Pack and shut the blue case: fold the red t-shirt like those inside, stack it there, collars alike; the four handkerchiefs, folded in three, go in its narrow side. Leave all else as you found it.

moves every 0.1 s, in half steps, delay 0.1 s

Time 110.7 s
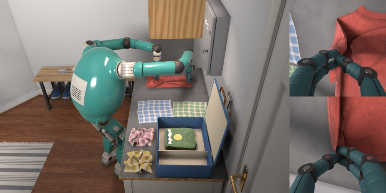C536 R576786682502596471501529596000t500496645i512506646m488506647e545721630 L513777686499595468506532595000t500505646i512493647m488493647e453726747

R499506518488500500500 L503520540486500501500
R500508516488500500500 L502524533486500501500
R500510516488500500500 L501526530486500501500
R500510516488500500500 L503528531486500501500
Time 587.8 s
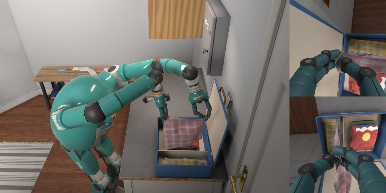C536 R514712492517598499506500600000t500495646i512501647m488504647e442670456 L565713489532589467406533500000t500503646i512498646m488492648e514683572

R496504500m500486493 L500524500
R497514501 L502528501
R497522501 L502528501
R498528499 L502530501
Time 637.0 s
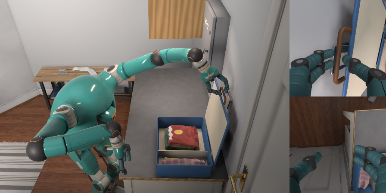C536 R466747449514599499507500600060t500461645i512538646m488538646e388686422 L589691512560577478421561498012t500516645i512486647m488487647e513675580

Lt500496500i500505500m500501499
Lt500496500i500505500
Lt500501500i500505500m500500499
Lt500497499i500502499m500504499
Lt500493497i500505497m500508498
Lt500488495i500508496m500510497
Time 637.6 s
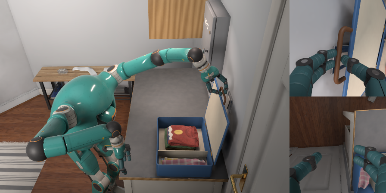C536 R466747449514599499507500600060t500461645i512538646m488538646e388686422 L589690512560577478421561498006t500514646i512491647m488489647e513675580

Lt500488495i500509496
Lm500510496
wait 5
L497502501
L493502501
L491504500
L490504501501500503500
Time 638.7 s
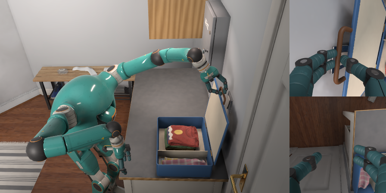C536 R466747449514599499507500600060t500461645i512538646m488538646e388686422 L588690512560577478421562498005t500512645i512491646m488490647e513675581

L487504502
L484506500
L483506502
L480506503501500503500
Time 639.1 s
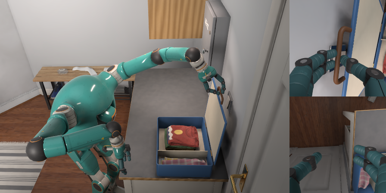C536 R466747449514599499507500600060t500461645i512538646m488538646e388686422 L585690512560577478421561498005t500512645i512491646m488490647e513675583

L476508503
L471508502502500505500
L471510502
L471510502502500505500
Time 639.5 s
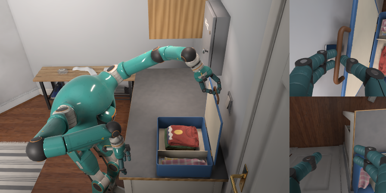C536 R466747449514599499507500600060t500461645i512538646m488538646e388686422 L580690512559578478420560499005t500512645i512491646m488490647e513674587

L469512503
L466512504502500505500
L463512505502500505500
L464514503502500505500
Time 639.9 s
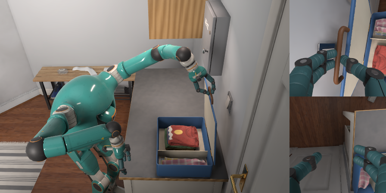C536 R466747449514599499507500600060t500461645i512538646m488538646e388686422 L572690513557579478419559499005t500512645i512491646m488490647e514673590

L466514504502500505500
L466516504502500505500
L466518504
L468516505502500505500e497492514
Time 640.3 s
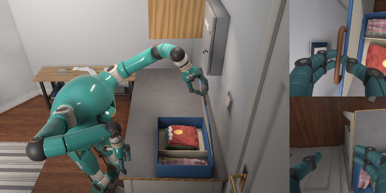C536 R466747449514599499507500600060t500461645i512538646m488538646e388686422 L564691513555580478418557499004t500513645i512492646m488490646e514672594

L482514504e498496508
hold
Li500506498
hold
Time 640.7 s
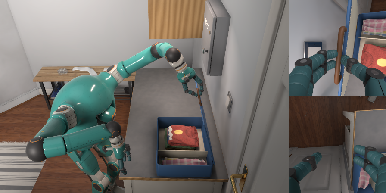C536 R466747449514599499507500600060t500461645i512538646m488538646e388686422 L559692513554581478417555500004t500513646i512492645m488491646e513671596

L503510504
L494510503
L484510505501498503500
L479510504
L479510504503500504500
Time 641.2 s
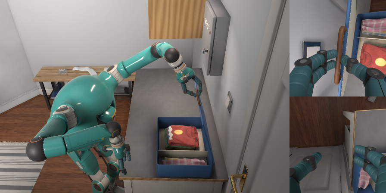C536 R466747449514599499507500600060t500461645i512538646m488538646e388686422 L557693513554581478416555500005t500513646i512492645m488491646e513671596

L477512503
L476512505t500487494i500505499
L476512505
L479512504
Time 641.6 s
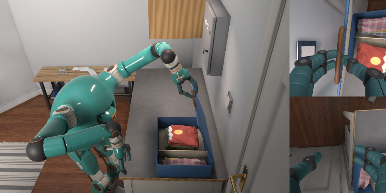C536 R466747449514599499507500600060t500461645i512538646m488538646e388686422 L551695514553582478416554500005t500513646i512492645m488491646e513671598

L479514504
L478514506500498500500
L478514506
L479514504
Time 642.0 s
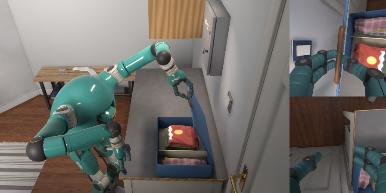C536 R466747448514599499507500600060t500461645i512538646m488538646e388686422 L546697514553582478416554500005t500513646i512492645m488491646e513671599

L479514504
L479516504501498498500
L478516506
L478516506
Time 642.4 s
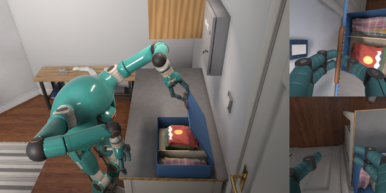C536 R466747449514599499507500600060t500461645i512538646m488538646e388686422 L541699514554581478417555500005t500513646i512492645m488491646e513671600

L481516505500500500500
L481516505
L481516505
L481516505501498498500
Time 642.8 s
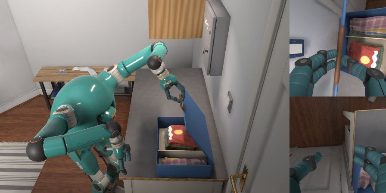C536 R466747448514599499507500600060t500461645i512538646m488538646e388686422 L536702515555581478417556500005t500513646i512492645m488491646e513671601

L481516505
L481516505
L481516505500500500500
L481516505t500486493i500505499
